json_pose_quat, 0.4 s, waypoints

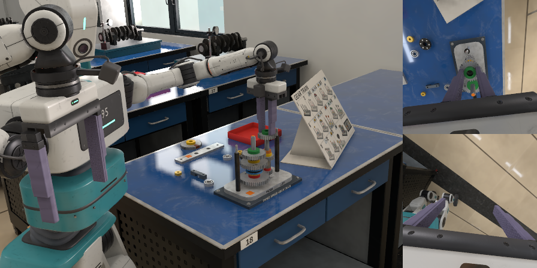R 333 -384 398, 0 0 -100, 0 -100 0, 128. L 439 504 196, 0 0 -100, 88 -47 0, 31. Base. Camera 769 -944 731, -34 88 -34, 94 34 -6
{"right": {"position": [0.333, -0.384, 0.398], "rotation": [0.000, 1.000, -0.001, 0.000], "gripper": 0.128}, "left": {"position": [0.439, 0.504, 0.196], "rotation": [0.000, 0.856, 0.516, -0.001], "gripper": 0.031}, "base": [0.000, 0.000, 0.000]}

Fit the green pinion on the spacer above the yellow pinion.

{"left": {"position": [0.438, 0.502, 0.173], "rotation": [0.001, 0.857, 0.516, -0.001], "gripper": 0.021}}
